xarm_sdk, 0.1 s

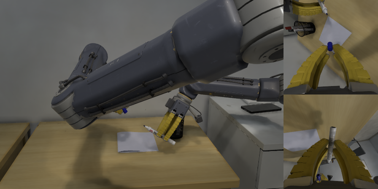R 590 152 822, -6 57 -82, -92 28 27, 13. L 708 274 909, 10 -44 -89, -35 82 -44, 11. Camera -273 536 1275, 90 -32 -29, -34 -94 0
right.set_servo_cartesian([590.0, 152.1, 821.7, 161.8, 30.7, -116.7])
right.set_gripper_position(104)
left.set_servo_cartesian([707.9, 274.1, 909.5, -153.5, -4.2, -159.0])
left.set_gripper_position(88)

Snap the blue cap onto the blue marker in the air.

right.set_servo_cartesian([602.4, 145.5, 834.7, 157.7, 37.5, -117.5])
right.set_gripper_position(11)
left.set_servo_cartesian([676.0, 245.8, 925.5, -146.8, -8.5, -162.7])
left.set_gripper_position(2)
